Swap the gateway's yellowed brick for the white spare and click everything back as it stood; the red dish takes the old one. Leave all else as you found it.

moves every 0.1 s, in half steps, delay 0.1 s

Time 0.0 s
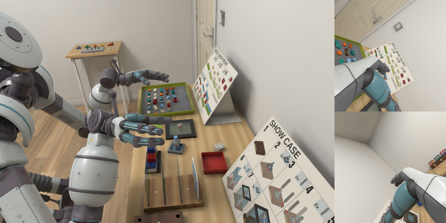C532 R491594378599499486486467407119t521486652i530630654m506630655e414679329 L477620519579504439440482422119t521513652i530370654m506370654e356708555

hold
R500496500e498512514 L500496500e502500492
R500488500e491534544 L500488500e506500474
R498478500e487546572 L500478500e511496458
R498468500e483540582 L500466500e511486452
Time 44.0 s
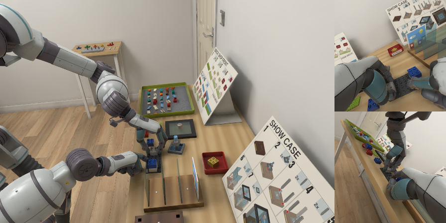C532 R456675413526596509574474562000t545595617i540637649m507550580e335644321 L473667444507599487400506494025t521465652i530420655m505419654e400623557

L502504499t501500500i501500500m501500500
L502504499t501500500i501499500m500499500
Ri500483506 Lt500501500
Li500499500m500499500
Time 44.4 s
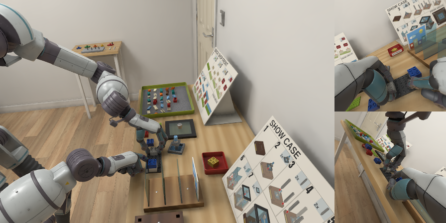C532 R456675413526596510574474562000t545595617i541636649m507550580e335644321 L473666444507599487400506494030t521467653i531418655m505417654e400623557

Lt500503500i500498500m500497500
Lt500506500i499493500m500493500
Lt500507500i499491500m500492500
Ri499483505 Lt500505500i499494500m500496500
Lt500502500i500499500
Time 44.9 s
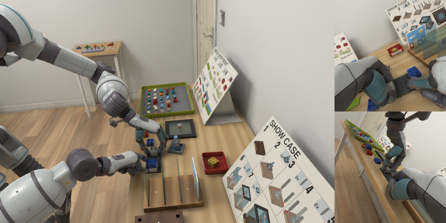C532 R456675413526596509574474562000t545595617i541636650m507550580e335644321 L473667444507599487400506494041t521472653i530412655m506411655e400623557

L503490503m500501500e507490504
Ri500484504 L502468506e511482509
Ri500484504 L499450523498500501500e504474528
L492452548494502502500e483466555
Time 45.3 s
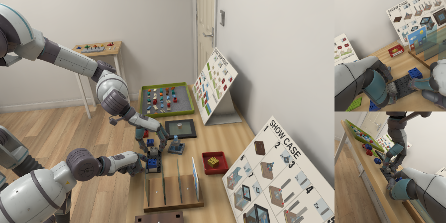C532 R456675413526596510574474562000t545595617i540636650m507550580e335644321 L473662445507599487400506494044t521474653i530410655m506410655e401620559

L486462573494502502500e463460580
L483470584492504500500e451454588
L483490582492504502500e446456585
L486510573492504502500
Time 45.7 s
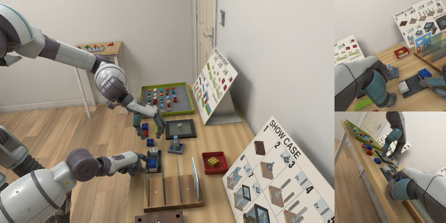C532 R456675413526596510574474562000t545595617i540636649m507550580e335644321 L470654457507598483400506495044t521474653i530411655m506410655e395613571

L492518550
L497514526
Ri500483506
hold
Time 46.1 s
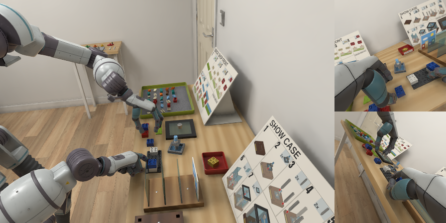C532 R456675413526596509574474562000t545595617i540636649m507550580e335644321 L467656468506598479400506496044t521474653i530411655m506410655e386608582

hold
L502516487
L503530474498498501500
Ri499484505 L501540468
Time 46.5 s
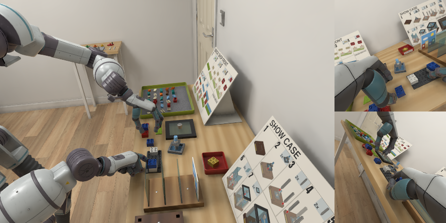C532 R456675413526596509574474562000t545595617i540636650m507550580e335644321 L467657466506598480400506496044t521474653i530411655m506410655e387610580

L502540472500498500500
L503540480
L504540493t500499501i500503500m500502500e499514490
L502532499t500495501i500507500m500505500e497506497
